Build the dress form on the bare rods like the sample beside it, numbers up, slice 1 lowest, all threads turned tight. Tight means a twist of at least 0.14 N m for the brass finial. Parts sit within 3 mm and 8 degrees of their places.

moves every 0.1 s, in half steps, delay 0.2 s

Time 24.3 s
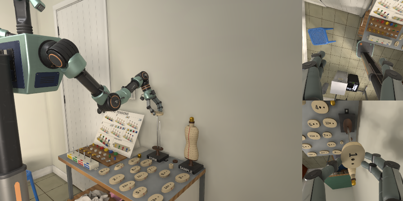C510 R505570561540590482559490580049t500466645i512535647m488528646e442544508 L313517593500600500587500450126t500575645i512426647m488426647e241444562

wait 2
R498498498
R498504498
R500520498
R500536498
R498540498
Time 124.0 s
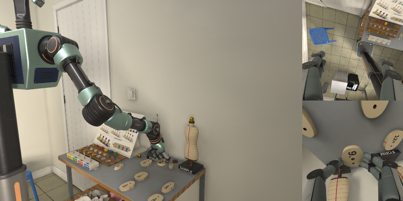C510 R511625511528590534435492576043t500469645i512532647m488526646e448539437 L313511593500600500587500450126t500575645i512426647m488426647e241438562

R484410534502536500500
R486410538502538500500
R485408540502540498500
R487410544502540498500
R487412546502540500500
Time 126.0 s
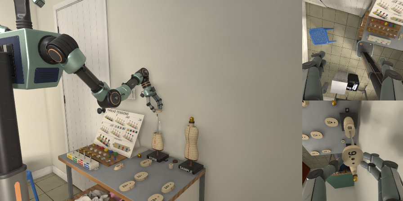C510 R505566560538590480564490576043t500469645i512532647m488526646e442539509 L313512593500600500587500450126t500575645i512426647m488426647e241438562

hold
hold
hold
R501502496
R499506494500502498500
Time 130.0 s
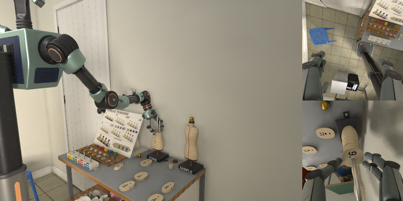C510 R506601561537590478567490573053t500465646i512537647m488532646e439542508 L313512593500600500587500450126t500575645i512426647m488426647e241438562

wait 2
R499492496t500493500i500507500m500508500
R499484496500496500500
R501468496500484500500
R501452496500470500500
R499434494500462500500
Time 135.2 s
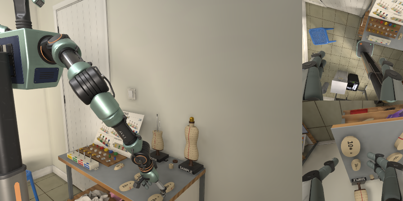C510 R500635453523590537426491567069t500457646i512543646m488543646e448514411 L313511593500600500587500450126t500575645i512426647m488426647e241438562

R498528500t500512500i500488500m500488500
R498518500t500512500i500488500m500488500
Rt500503500i500498500m500498500
Rt500505499i500496500m500497500
Rt500509498i500492499m500495499
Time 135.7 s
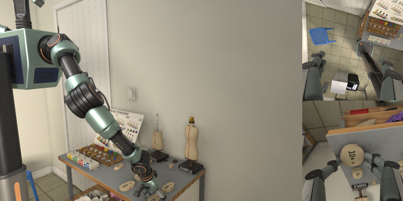C510 R500643453523590537426491567052t500465646i512535647m488533646e442526416 L313511593500600500587500450126t500575645i512426647m488426647e241438562

Rt500510498i500490499m500493499
R500500500t500511498i500488498m500493499
Rt500511498i500487498m500494499
R500496500
R500482500i500487498
R502466502500502500500
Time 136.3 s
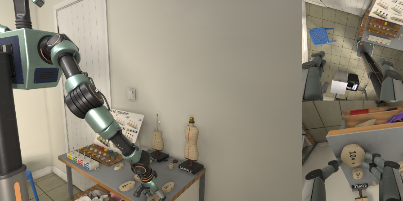C510 R500643453523590537426491567048t500467645i512535647m488529646e442527416 L313511593500600500587500450126t500575645i512426647m488426647e241438562

R503458519500506502500
R508456542502510502500
R511460556502512502500
R514464565501512504500
R515466569501514504500
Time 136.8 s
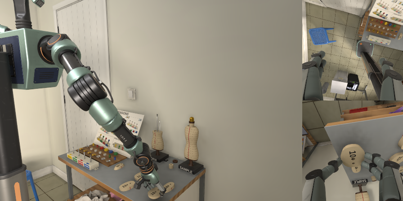C510 R501636457524590536429490570048t500467645i512535647m488529646e447518413 L313511592500600500587500450126t500575645i512426647m488426647e241438562

R513466573501518504500
R513466573499520504500
R507462572498524502500
R505456570498526500500
R498450564498530498500
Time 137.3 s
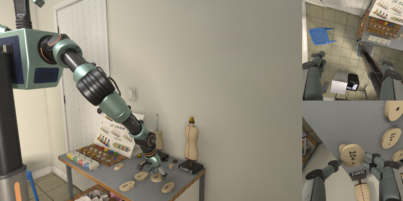C510 R505627475525591533440488579048t500467645i512535647m488529646e453516416 L313511593500600500587500450126t500575645i512426647m488426647e241438562

R490438563500534498500
R485428558501536496500
R483418556501538496500
R485416556501538496500
R489420559500540498500
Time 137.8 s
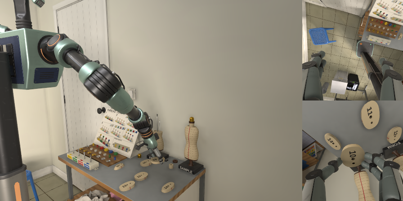C510 R504613492535591524463490592048t500467645i512535647m488529646e458513419 L313512593500600500587500450126t500575645i512426647m488426647e241438562

R492428562500540498500
R496434562500538500500
R500436565500536500500
R501440567500534500500
R501442569500532500500
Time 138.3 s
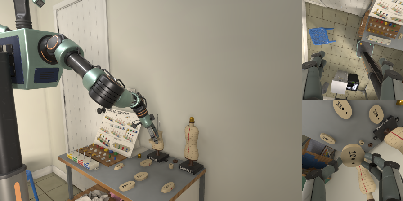C510 R502593508542590510498490599048t500467645i512535647m488529646e458523427 L313512593500600500587500450126t500575645i512426647m488426647e241438562

R503440571500530500500
R505440572500528498500
R506438580500528498500
R507440584500528498500
R510442593502530498500
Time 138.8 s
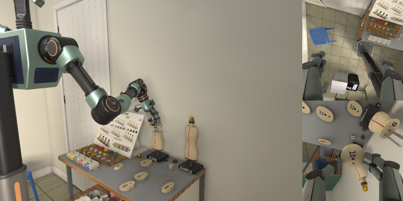C510 R504577527543590498526490596048t500467645i512535647m488529646e450545456 L313512593500600500587500450126t500575645i512426647m488426647e241438562

R511450595502530498500
R511460597500532498500
R507478586500532500500
R499506567500532502500
R495522542500526502500
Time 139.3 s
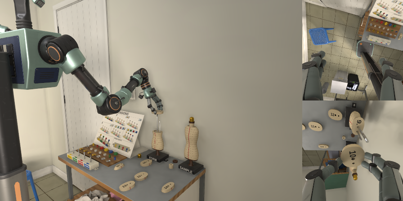C510 R506564551541590487551489585048t500467645i512535647m488529646e445544496 L313512593500600500587500450126t500575645i512426647m488426647e241438562

R495520517500514500500
R500510500
R501504494
R501500496
hold
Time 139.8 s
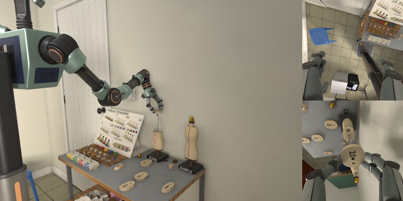C510 R506567562537590479566490575048t500467645i512535647m488529646e442538510 L313512593500600500587500450126t500575645i512426647m488426647e241439562

hold
hold
hold
R501498496
R501498494
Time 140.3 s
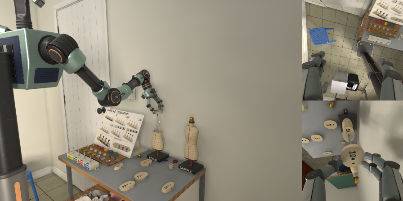C510 R506567562538590479565490575048t500467645i512535647m488529646e442538510 L313512593500600500587500450126t500575645i512426647m488426647e241438562

hold
hold
R500498498500502500500
hold
R499502496
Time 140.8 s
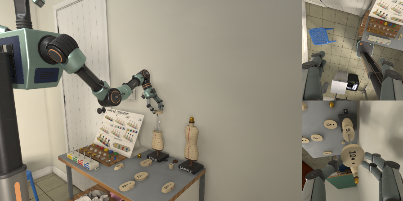C510 R506567561538590479566490575048t500467645i512535647m488529646e442538510 L313512593500600500587500450126t500575645i512426647m488426647e241439562

R497506493
R499508494
R499508496
R498510498
R500510498
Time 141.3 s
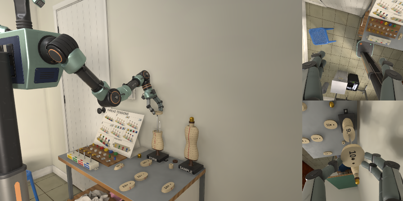C510 R506569561537590479566490574048t500467645i512535647m488529646e442539509 L313512593500600500587500450126t500575645i512426647m488426647e241438562

R500508498
R500502498502500500500
hold
hold
R499518496
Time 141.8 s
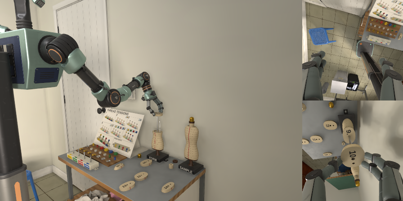C510 R506571561537590479566490574048t500467645i512535647m488529646e442539509 L313512593500600500587500450126t500575645i512426647m488426647e241438562

R499536496
R498542498
R500538498
R500540498
R498544498
